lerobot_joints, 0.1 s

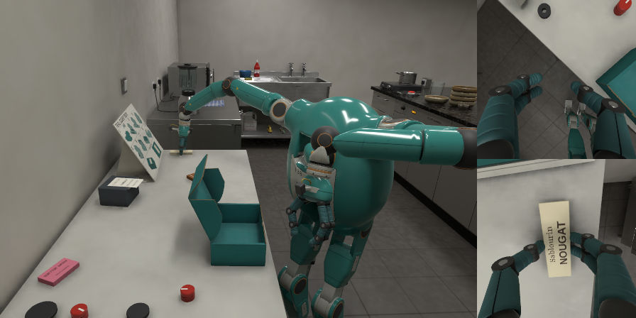R joints 37 108 -93 54 -23 51 -119, 177 -822 18, 10 -8 -99, -61 -79 0, 35, tips 0 -25 145, 12 26 147, -12 28 145. L joints 97 76 -76 115 -97 82 -26, 486 257 171, 32 10 -94, 6 -99 -8, 44, tips 0 31 145, 12 -29 147, -12 -30 146. Torso joints 477. Base. Camera 1079 683 636, -61 -70 -36, -76 65 2
{"right_j1.pos": 37.2, "right_j2.pos": 107.7, "right_j3.pos": -93.3, "right_j4.pos": 54.1, "right_j5.pos": -22.7, "right_j6.pos": 51.1, "right_j7.pos": -119.3, "right_grip.pos": 28, "right_thumb_x.pos": 0.0, "right_thumb_y.pos": -24.9, "right_thumb_z.pos": 144.9, "right_index_x.pos": 11.5, "right_index_y.pos": 26.3, "right_index_z.pos": 146.7, "right_middle_x.pos": -11.5, "right_middle_y.pos": 27.6, "right_middle_z.pos": 145.5, "left_j1.pos": 96.9, "left_j2.pos": 76.1, "left_j3.pos": -76.2, "left_j4.pos": 115.2, "left_j5.pos": -96.6, "left_j6.pos": 82.4, "left_j7.pos": -25.5, "left_grip.pos": 35, "left_thumb_x.pos": 0.0, "left_thumb_y.pos": 31.2, "left_thumb_z.pos": 145.4, "left_index_x.pos": 11.5, "left_index_y.pos": -29.4, "left_index_z.pos": 146.8, "left_middle_x.pos": -11.5, "left_middle_y.pos": -30.0, "left_middle_z.pos": 146.4, "t1.pos": 477.0, "forward.pos": 0.0, "left.pos": 0.0, "turn_left.pos": 0.0}

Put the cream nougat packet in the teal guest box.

{"right_j1.pos": 44.3, "right_j2.pos": 107.6, "right_j3.pos": -100.6, "right_j4.pos": 54.5, "right_j5.pos": -22.2, "right_j6.pos": 50.5, "right_j7.pos": -120.0, "right_grip.pos": 16, "right_thumb_x.pos": 0.0, "right_thumb_y.pos": -9.9, "right_thumb_z.pos": 139.9, "right_index_x.pos": 11.5, "right_index_y.pos": 9.8, "right_index_z.pos": 141.9, "right_middle_x.pos": -11.5, "right_middle_y.pos": 18.2, "right_middle_z.pos": 144.0, "left_j1.pos": 97.0, "left_j2.pos": 76.0, "left_j3.pos": -76.2, "left_j4.pos": 115.2, "left_j5.pos": -96.6, "left_j6.pos": 82.4, "left_j7.pos": -25.5, "left_grip.pos": 35, "left_thumb_x.pos": 0.0, "left_thumb_y.pos": 31.3, "left_thumb_z.pos": 146.0, "left_index_x.pos": 11.5, "left_index_y.pos": -30.4, "left_index_z.pos": 146.9, "left_middle_x.pos": -11.5, "left_middle_y.pos": -30.1, "left_middle_z.pos": 146.3, "t1.pos": 476.9, "forward.pos": 0.0, "left.pos": 0.1, "turn_left.pos": 0.0}
